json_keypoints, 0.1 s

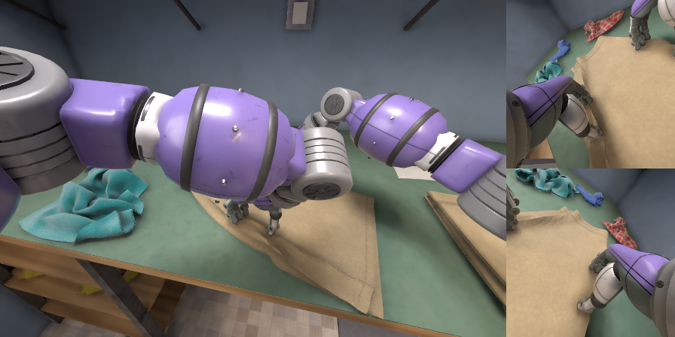R 665 -166 24, 0 0 -100, 62 79 0, 69, tips 15 5 125, 21 89 126, 4 89 126, -13 89 122. L 494 -60 23, 0 0 -100, -74 -67 0, 57, tips 15 -13 125, 21 -85 126, 4 -86 125, -13 -86 121. Base. Head -8 35. Camera 217 -12 354, 81 -11 -57, -14 -99 0
{"right": {"points": [665.8, -165.9, 144.0, 637.8, -200.6, 24.0, 693.1, -130.5, 24.0], "thumb": [14.7, 4.9, 124.5], "index": [21.1, 88.8, 125.5], "middle": [3.6, 89.5, 125.6], "ring": [-12.6, 89.3, 122.0]}, "left": {"points": [493.9, -59.4, 143.1, 465.4, -85.8, 23.2, 522.9, -34.1, 23.1], "thumb": [15.4, -13.4, 125.0], "index": [21.1, -85.3, 125.9], "middle": [3.9, -86.1, 125.1], "ring": [-12.9, -85.8, 121.3]}, "base": [0.0, 0.0, 0.000], "head": [-0.139, 0.610]}

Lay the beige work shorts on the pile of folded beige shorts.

{"right": {"points": [665.8, -165.9, 141.5, 637.4, -201.0, 21.5, 693.4, -130.0, 21.5], "thumb": [15.6, 3.9, 124.5], "index": [21.0, 88.6, 125.5], "middle": [3.7, 89.7, 125.7], "ring": [-12.6, 88.5, 122.0]}, "left": {"points": [494.0, -58.7, 141.1, 473.2, -78.2, 21.2, 515.2, -40.5, 21.1], "thumb": [15.9, -27.4, 122.9], "index": [21.1, -75.7, 124.9], "middle": [3.9, -78.0, 124.7], "ring": [-12.9, -79.4, 121.3]}}
